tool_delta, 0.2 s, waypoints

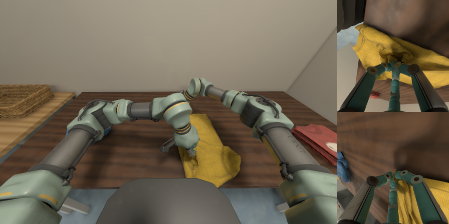R 17 463 533, -56 83 6, 72 52 -46, 3, tips 0 -6 148, 9 7 146, -8 7 148. L 95 428 253, 32 95 0, -82 27 50, 0, tips 0 3 145, -2 -8 145, -9 3 142. Base. Head 0 40. Camera 1299, 0 65 76, 100 0 0

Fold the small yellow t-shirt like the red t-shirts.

R494494505496502500544t500534474i463477464m538476461 L517519481499501500543t500471477i471526465m532509475 B500500500 E499500
